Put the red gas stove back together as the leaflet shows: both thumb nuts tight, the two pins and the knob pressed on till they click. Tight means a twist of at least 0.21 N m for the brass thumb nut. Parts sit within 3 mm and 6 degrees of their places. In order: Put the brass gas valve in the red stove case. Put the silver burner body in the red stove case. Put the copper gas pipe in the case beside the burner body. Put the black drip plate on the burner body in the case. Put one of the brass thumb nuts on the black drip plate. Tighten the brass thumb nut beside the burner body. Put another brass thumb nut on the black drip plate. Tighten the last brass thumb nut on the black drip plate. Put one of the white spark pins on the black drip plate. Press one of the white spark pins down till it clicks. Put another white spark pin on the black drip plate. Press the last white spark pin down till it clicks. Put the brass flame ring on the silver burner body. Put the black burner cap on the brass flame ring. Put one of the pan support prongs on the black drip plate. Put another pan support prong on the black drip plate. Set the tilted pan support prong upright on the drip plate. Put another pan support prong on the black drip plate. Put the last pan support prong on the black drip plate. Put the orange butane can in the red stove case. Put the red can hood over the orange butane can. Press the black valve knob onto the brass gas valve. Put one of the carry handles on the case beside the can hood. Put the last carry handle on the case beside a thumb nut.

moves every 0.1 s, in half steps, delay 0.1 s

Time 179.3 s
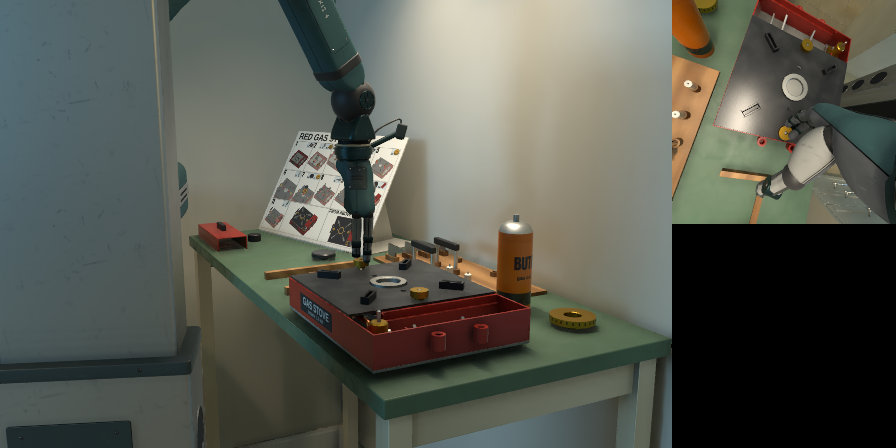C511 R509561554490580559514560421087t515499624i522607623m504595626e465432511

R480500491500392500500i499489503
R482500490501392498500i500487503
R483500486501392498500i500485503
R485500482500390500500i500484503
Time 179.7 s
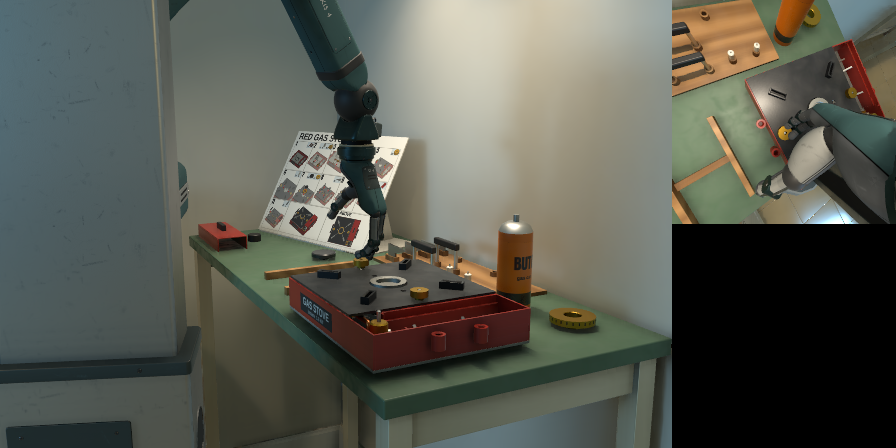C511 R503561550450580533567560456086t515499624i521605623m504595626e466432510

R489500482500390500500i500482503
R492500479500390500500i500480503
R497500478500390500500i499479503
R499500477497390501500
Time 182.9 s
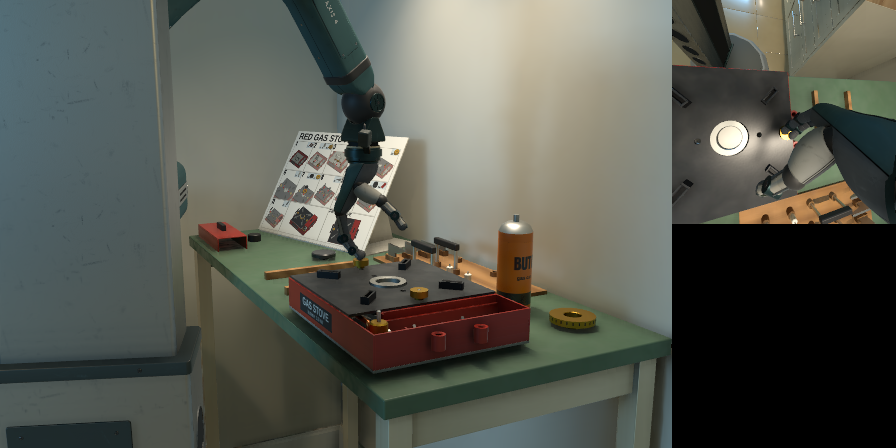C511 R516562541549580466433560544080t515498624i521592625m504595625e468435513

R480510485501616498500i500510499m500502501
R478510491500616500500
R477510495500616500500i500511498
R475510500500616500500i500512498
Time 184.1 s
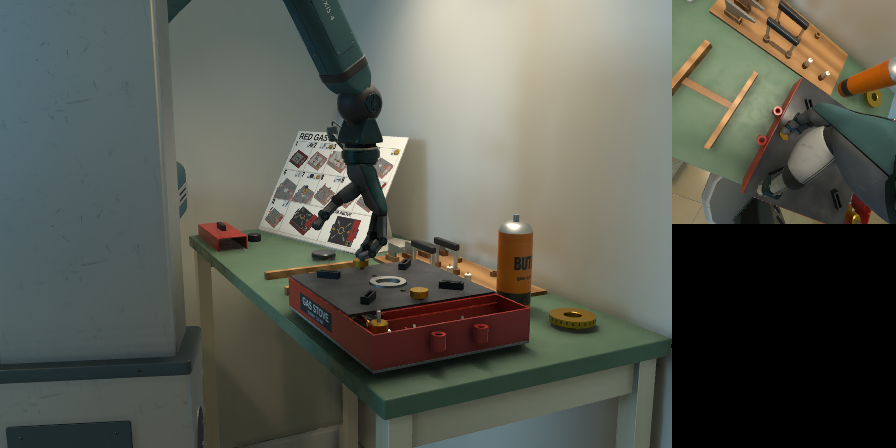C511 R501562545441581495580559508080t515498624i521592626m504594625e467433510

R510510522499610504500i501516496
R515510519499612504500
R517512518499610502500i501516496
R521512513499610502500i501516496
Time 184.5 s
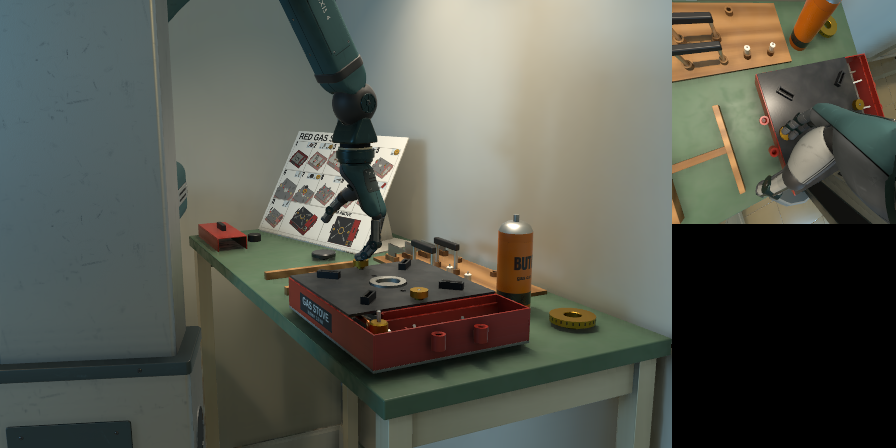C511 R504562552455580540560560448081t515498624i521593626m504595625e466432511

R522512509499612502500i502516496
R524512504499612502500
R523512499499610502500i502516496
R523512493499612502500
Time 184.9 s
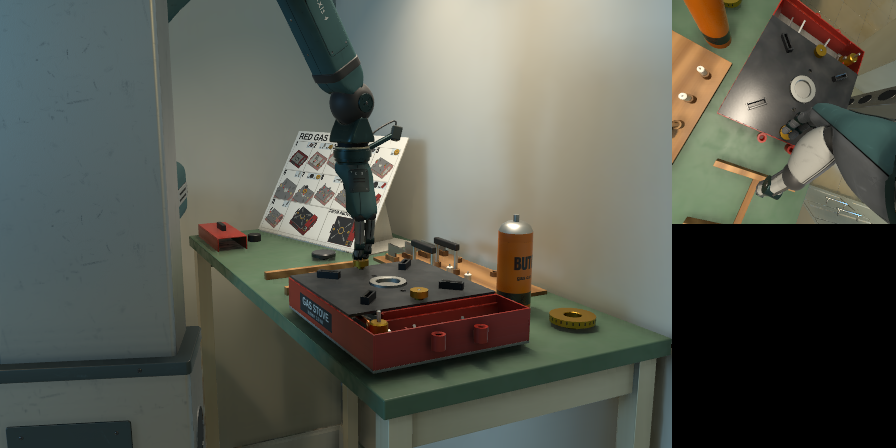C511 R510562554499580560502560420081t515498624i521594625m504596625e465432512

R520510490500606500500i502516496m500502501
R511502491500566500500m500501501
R502494494500518500500
R491496501501460498500i501512497m500499500
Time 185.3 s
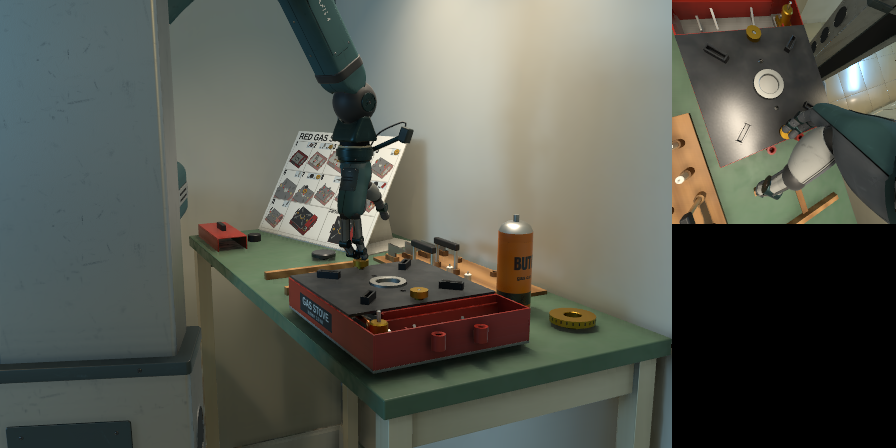C511 R515561552537580547450560437085t515498624i522600624m504597626e465433513

R483498507503414499500i501506499
R481500507500394500500i501502500m500498499
R480502504500392500500i500497501
R479502500500392500500i499489503
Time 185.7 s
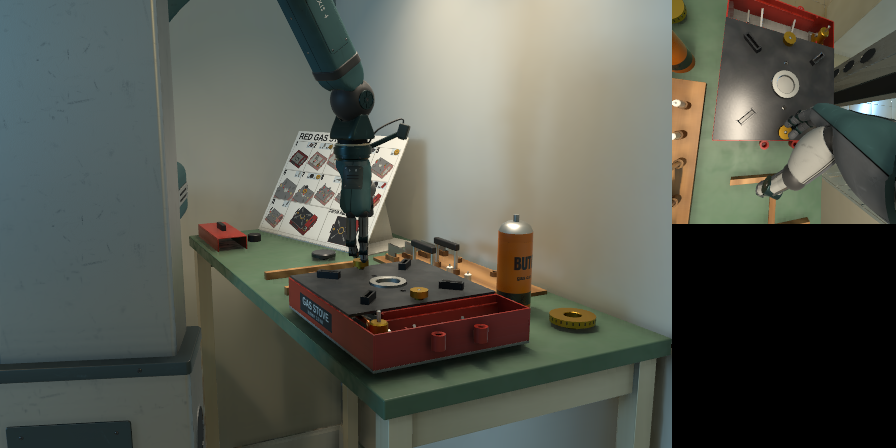C511 R511561554502580560497560420088t515498624i523608623m504595625e465432511

R477500495500390500500i499488502
R480500491501390498500i499488502
R482500490501392498500i499486502
R483500488500392500500i500485503
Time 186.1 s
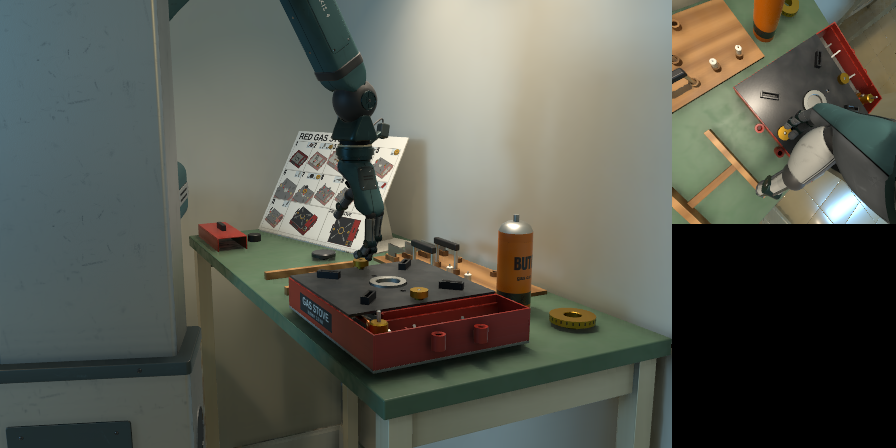C511 R505561551457580543556560444086t515499624i521604623m504595625e465432510

R484500484500390500500i500483503
R489500482500390500500i500481503
R492500479500390500500i499480503
R495500477500390500500
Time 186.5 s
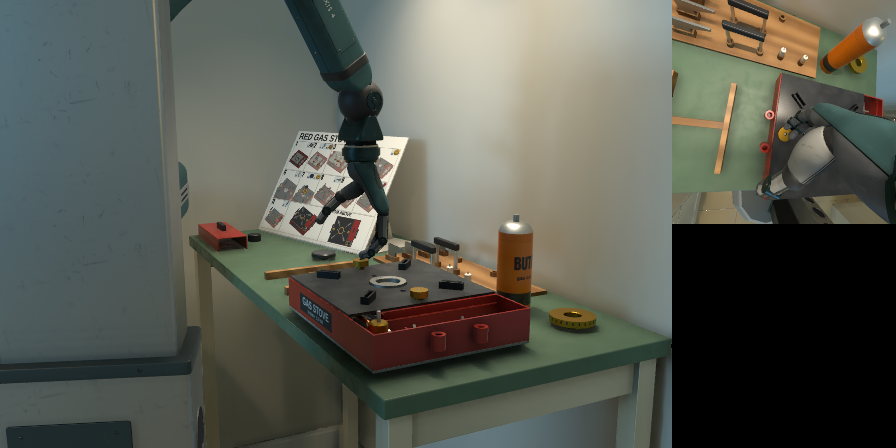C511 R502561546440580498580560503080t515499624i522592626m504595625e466432510

R505500478500390500500i500504500
R513500479499390502500i500509499
R516500482499388502500i500509499
R519500487500388500500
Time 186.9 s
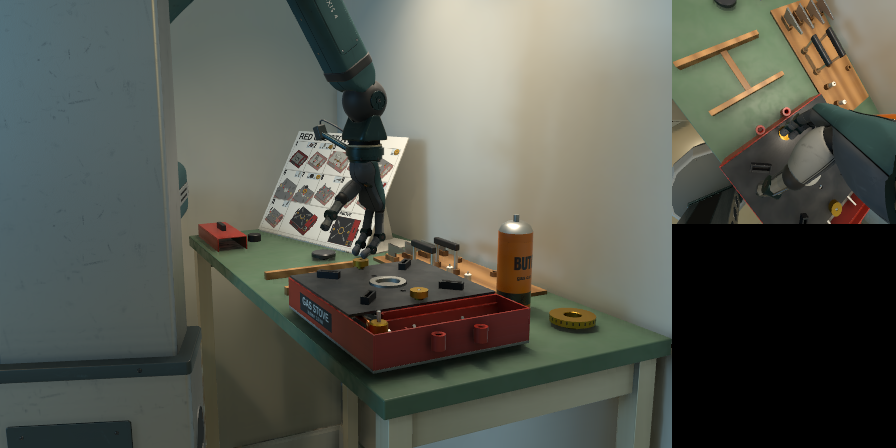C511 R504561540461580454551560561080t515498624i521592626m504595625e467433511

R520500490500388500500
R523500495500386500500
R523500499500386500500
R522500505500386500500
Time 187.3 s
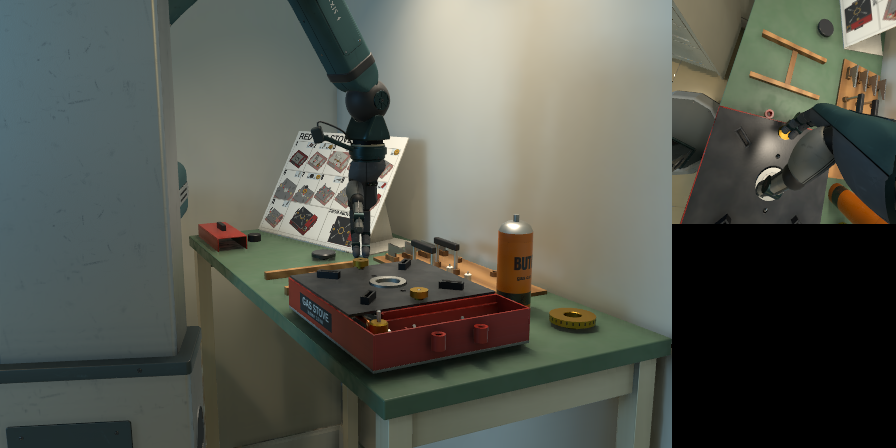C511 R511561537510580441487560579081t515499624i521595625m504595625e468434512

R520500509500386500500
R519500512500386500500
R515500518500386500500
R512498521500386500500
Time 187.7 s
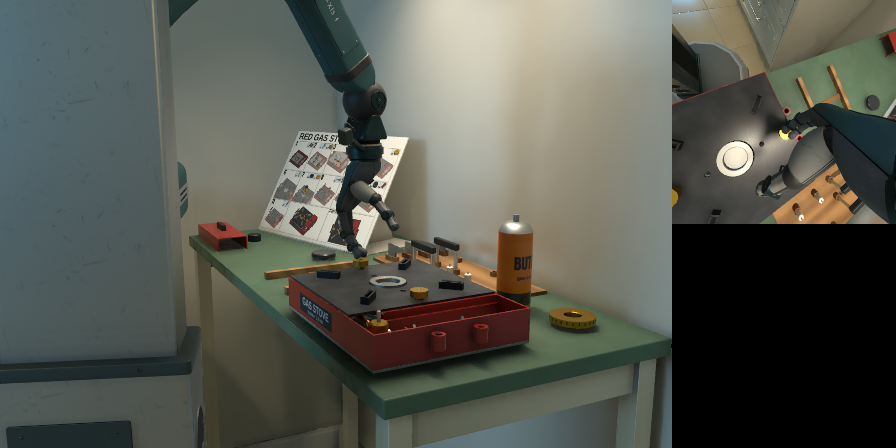C511 R516561541552580469432560541081t515499624i521595625m504595625e467434513

R507498523500386500500
R501500523500386500500
R497502522500396500500
R500510515500436500500
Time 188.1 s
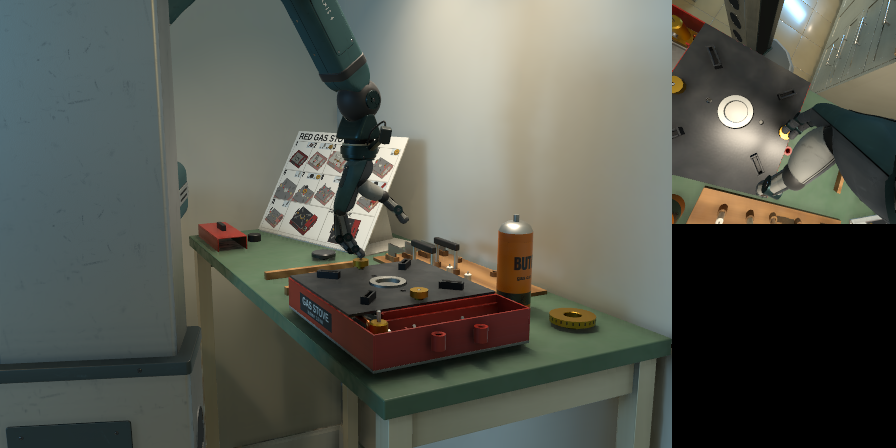C511 R518561547559580513422560483081t515499624i521595625m504595625e466433513

R503518505500478500500
R502514501
hold
Ri501504500
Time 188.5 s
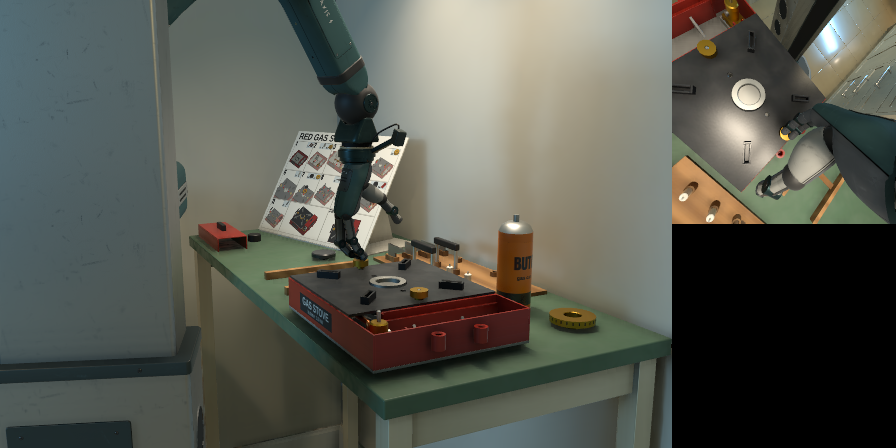C511 R517562549552580529430559461079t515499624i521591626m504594625e466434514

Ri501505500
R504508499503508499500i501506499m500502500
R507508492501548498500i501507499
R508508482501590496500i501508499m500502501
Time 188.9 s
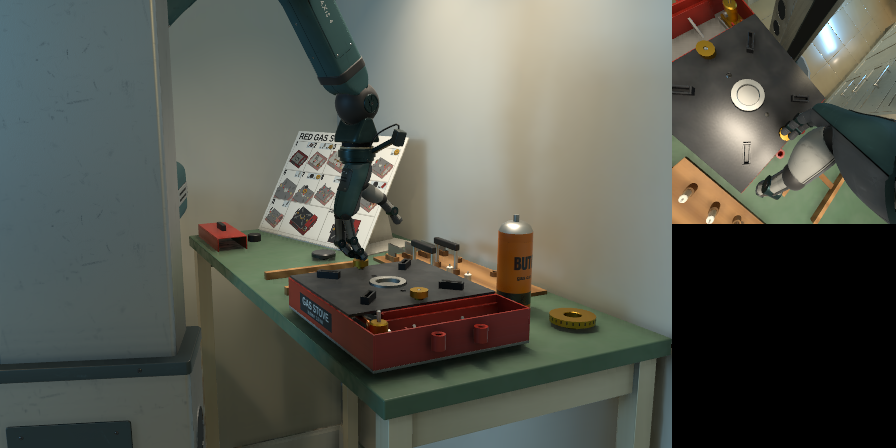C511 R517563549554581525427559466079t515499624i521591626m504594625e466435514

R504508476501610496500i501509499m500503501
R498508474501616498500i501509499
R493510477501616498500i501510499
R488510477501616498500i501510498m499502501
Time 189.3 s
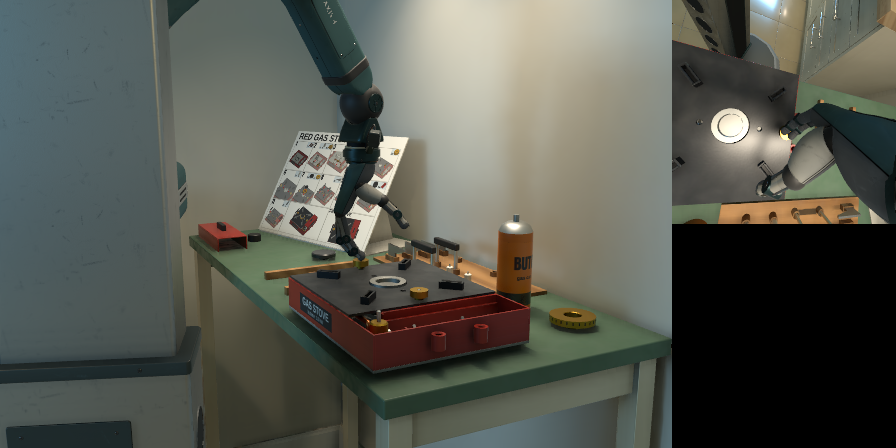C511 R517562542555580478425560529080t515499624i521592626m504595625e468435513

R483510482501618498500
R480510485500618500500i501511498
R478510491500616500500i501511498
R477510495500616500500i501512497m499503500
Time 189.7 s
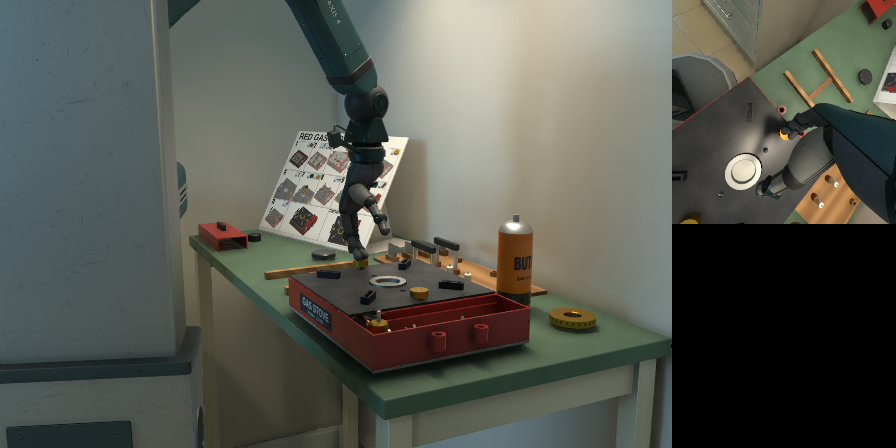C511 R512562538519580443474560575080t515498624i521592626m504594626e468435512

R475510500500616500500
R477510507500616500500i501513497
R479510512500616500500m499504500
R482510515499614502500i501514498
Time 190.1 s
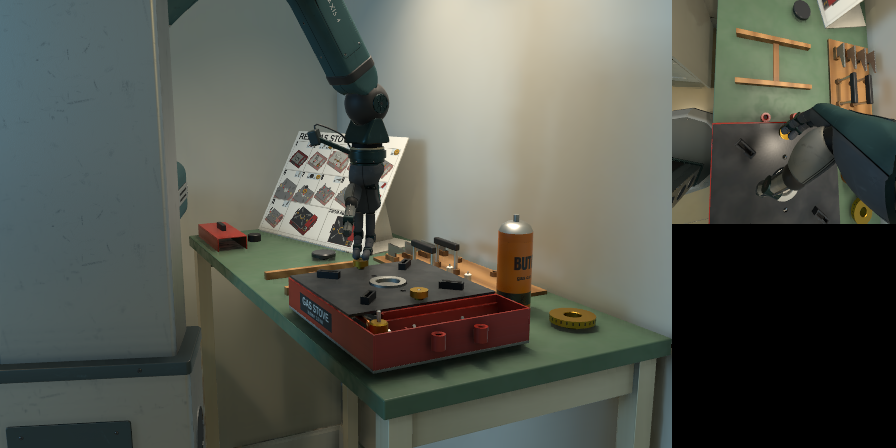C511 R505562539470580448540560569080t515498624i521592625m504594625e468434511

R487510521499614502500
R491510522499614502500i501515497
R495510523499614502500
R500510525499612504500i501516496m499505500
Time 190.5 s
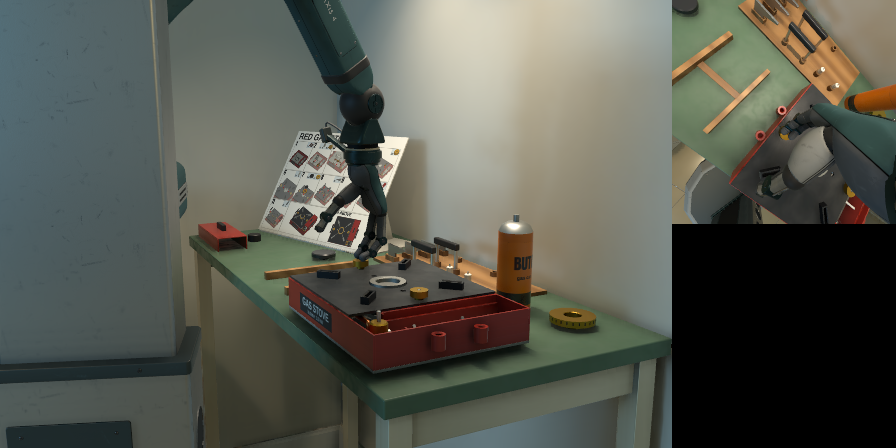C511 R501562544442581488579559517080t515498624i521592626m504594625e467433510

R507510525499612504500i501516496
R510510522499610504500i501517496
R515510519499610502500
R518510516499610502500i502517496m500505500
